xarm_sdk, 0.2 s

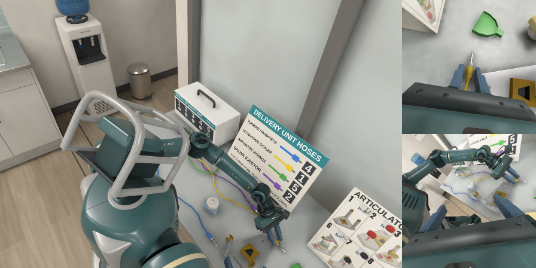R 254 -250 250, 35 85 -41, 76 -51 -41, 110. L 501 -169 19, 8 -59 -80, -100 -8 -4, 25. Base. Camera -26 -436 1035, 38 63 -68, 87 -50 3
right.set_servo_cartesian([253.9, -249.5, 250.4, -135.1, -54.9, 17.1])
right.set_gripper_position(850)
left.set_servo_cartesian([501.1, -168.8, 19.1, -177.3, -36.4, -87.2])
left.set_gripper_position(194)
base.move(0.0, 0.0, 0.0)

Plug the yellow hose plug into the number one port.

right.set_servo_cartesian([253.9, -249.6, 250.4, -135.1, -54.9, 17.1])
left.set_servo_cartesian([501.1, -168.8, 19.1, -177.3, -36.4, -87.1])
left.set_gripper_position(1)
base.move(0.1, 0.0, 0.0)
